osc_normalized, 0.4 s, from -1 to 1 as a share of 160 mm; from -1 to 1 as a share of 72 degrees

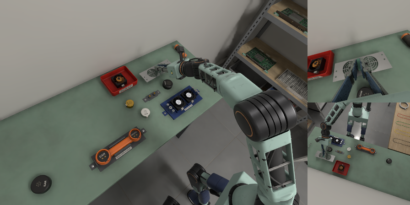R 707 -213 61, 74 -9 -66, -11 -99 0, 11. Base. Camera 366 335 722, 27 -47 -84, -71 -68 15

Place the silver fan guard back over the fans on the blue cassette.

[-0.485, 0.075, 0.158, 0.000, 0.000, 0.000, 1.00, 0.000, 0.000, 0.000]
